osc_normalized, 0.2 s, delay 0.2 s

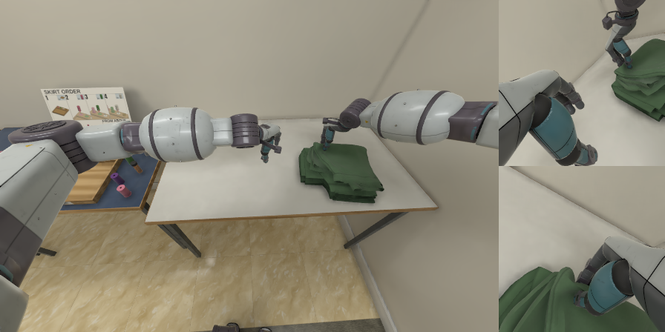R 862 -307 85, -15 1 -99, 99 -4 -15, 3, tips 22 45 153, 29 68 155, 6 68 154. L 694 -25 186, 18 -12 -98, -92 34 -21, 75, tips 21 -10 153, 30 -105 155, 6 -106 154. Base. Camera 192 8 661, 65 7 -76, 11 -99 0

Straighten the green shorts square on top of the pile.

[-0.001, 0.005, 0.001, 0.000, 0.000, 0.000, 1.00, 0.000, 0.000, 0.000, 0.000, 0.000, 0.000, 0.000, 0.000, 0.000, 0.000, 0.000, 0.000, 0.000, 0.000, 0.000, -0.26, 0.000, 0.000, 0.000, 0.000, 0.000, 0.000, 0.000, 0.000, 0.000, 0.000, 0.000, 0.000]
